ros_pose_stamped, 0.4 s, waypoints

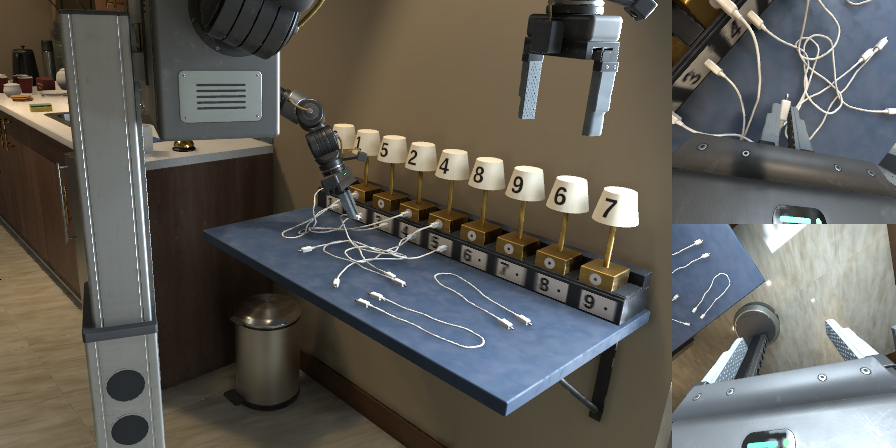R 417 -434 492, 0 0 -100, 0 -100 0, 110. L 493 388 96, 34 -30 -89, -66 -75 0, 12. Base. Camera -110 -1039 604, 34 88 -33, 94 -35 3
right_pose: {position: {x: 0.4172, y: -0.4343, z: 0.4919}, orientation: {x: -1.000, y: 0.000, z: 0.000, w: 0.000}}
right_gripper: {position: 0.1100}
left_pose: {position: {x: 0.4932, y: 0.3878, z: 0.0960}, orientation: {x: 0.909, y: -0.345, z: 0.218, w: 0.084}}
left_gripper: {position: 0.0118}
base: {forward: 0.0000, left: 0.0000, turn_left: 0.000}

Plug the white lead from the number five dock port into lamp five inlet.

right_pose: {position: {x: 0.4175, y: -0.4344, z: 0.4917}, orientation: {x: -1.000, y: 0.000, z: 0.000, w: 0.000}}
left_pose: {position: {x: 0.5226, y: 0.4170, z: 0.1017}, orientation: {x: 0.964, y: -0.125, z: 0.231, w: 0.030}}
left_gripper: {position: 0.0000}
